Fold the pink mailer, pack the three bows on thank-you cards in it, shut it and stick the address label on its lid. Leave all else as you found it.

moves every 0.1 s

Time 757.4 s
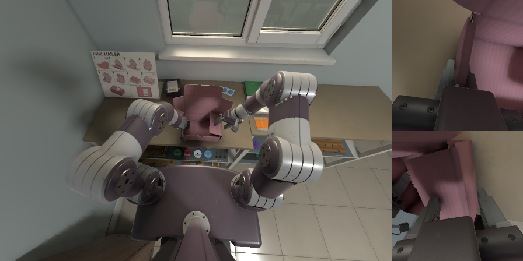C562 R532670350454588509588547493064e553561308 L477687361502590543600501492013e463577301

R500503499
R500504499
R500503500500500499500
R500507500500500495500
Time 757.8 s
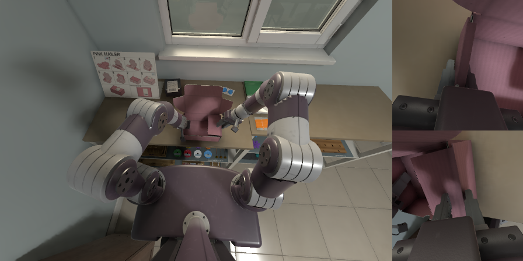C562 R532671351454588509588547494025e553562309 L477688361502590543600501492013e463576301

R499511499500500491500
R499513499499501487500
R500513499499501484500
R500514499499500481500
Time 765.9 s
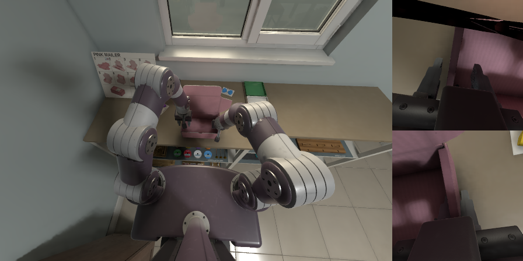C562 R533688361507589545600496492013e536577299 L478681360496600506600504492050e469565322

B500499501
B502491511
B506477527
B511463544
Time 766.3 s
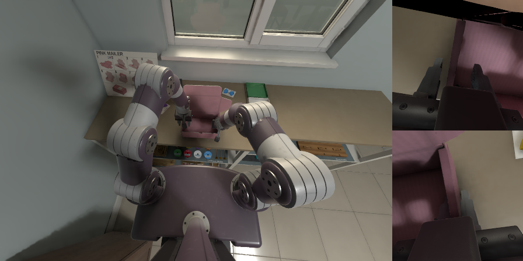C562 R534687361508589545600495492013e538577300 L479681360497600506600503492050e471565322

R506502501 B513455554
B514452557
B512457551
B509468538
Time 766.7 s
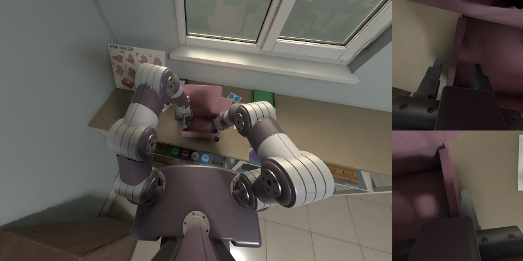C562 R533688361508589545600496491013e535577299 L477681360496600506600504492050e467565322

B505483520
hold
hold
hold
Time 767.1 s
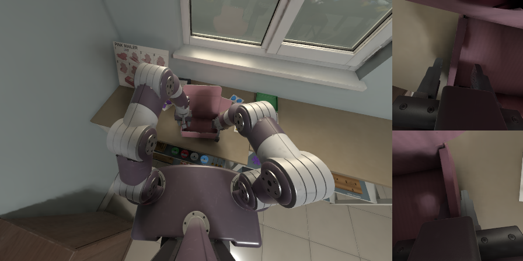C562 R533688361508589545600496491013e536577299 L478681360497600506600504492050e468565321

hold
hold
hold
hold
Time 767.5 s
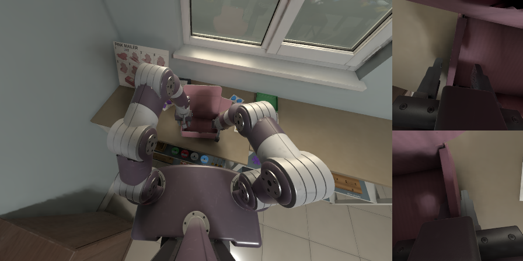C562 R533688361508589545600496491013e536577299 L478681360496600506600504492050e469565321

R500499499500500500500
hold
hold
hold
hold
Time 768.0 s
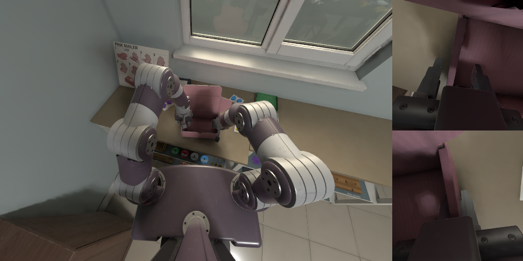C562 R533688361507589545600497491013e536577299 L478681360497600506600504492050e469565321

R500499500501500499537 L496478501500501498500
L492459502499501497500
Re500502498 L494469500
Re501505494 L498489500e497496497
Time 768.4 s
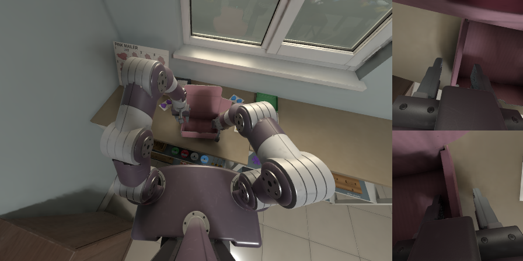C562 R533687361508589545600496491050e536577299 L476670361499600506600501491050e465557317

Re501506492 Le500501502
Re502506492 L500499500500500500500e500500503
R500498499499500500500e501504494 L498499498e499498501
R499492497495500501500 L488492494500501499500e492493494
